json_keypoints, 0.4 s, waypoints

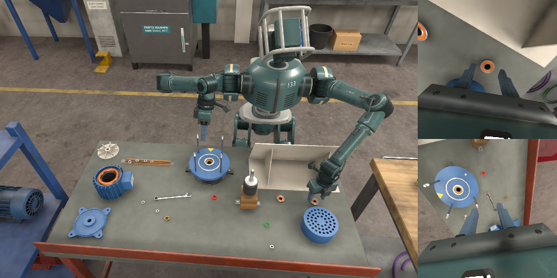R 414 -313 1087, 27 -6 -96, 96 0 27, 42. L 485 191 799, -1 0 -100, -26 97 0, 52. Base. Camera 1211 -215 1839, -72 -7 -69, -8 100 -1
{"right": {"points": [382.6, -306.3, 1202.8, 384.5, -313.5, 1079.1, 444.4, -313.4, 1095.6]}, "left": {"points": [486.3, 190.6, 918.7, 476.0, 225.3, 798.9, 494.7, 156.2, 798.6]}, "base": [0.0, 0.0, 0.000]}

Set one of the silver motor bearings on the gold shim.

{"right": {"points": [382.6, -306.2, 1202.8, 384.4, -313.5, 1079.1, 444.4, -313.4, 1095.6]}, "left": {"points": [485.0, 190.1, 898.4, 474.7, 224.8, 778.5, 493.4, 155.7, 778.3]}}
